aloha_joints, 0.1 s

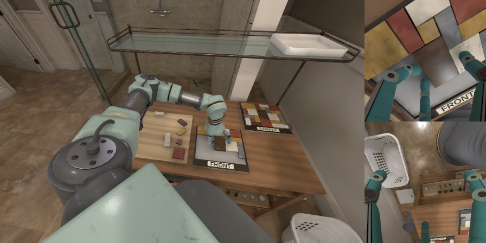R joints 91 59 -77 131 -124 125 119, 367 -264 235, 0 0 -100, 0 100 0, 142, tips 0 -82 147, 71 41 147, -71 41 147. L joints 74 51 -93 102 -127 81 -21, 493 259 33, 9 -12 -99, 62 -77 15, 56, tips 0 73 147, 16 -8 146, -15 -9 147. Torso joints 326. Base. Head 47 46. Camera 80 59 622, 47 51 -72, 73 -68 0
[1.284, 0.897, -1.617, 1.788, -2.221, 1.417, -0.368, 0.39, 0.000, 0.073, 0.147, 0.016, -0.008, 0.146, -0.015, -0.009, 0.147, 1.580, 1.034, -1.338, 2.283, -2.172, 2.176, 2.073, 1.00, 0.000, -0.082, 0.147, 0.071, 0.041, 0.147, -0.071, 0.041, 0.147, 0.326, 0.000, 0.000, 0.000, 0.824, 0.798]

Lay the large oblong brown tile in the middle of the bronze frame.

[1.285, 0.899, -1.617, 1.792, -2.221, 1.419, -0.368, 0.39, 0.000, 0.073, 0.147, 0.015, -0.009, 0.146, -0.015, -0.009, 0.147, 1.580, 1.034, -1.338, 2.283, -2.172, 2.176, 2.073, 1.00, 0.000, -0.082, 0.147, 0.071, 0.041, 0.147, -0.071, 0.041, 0.147, 0.326, 0.000, 0.000, 0.000, 0.823, 0.798]
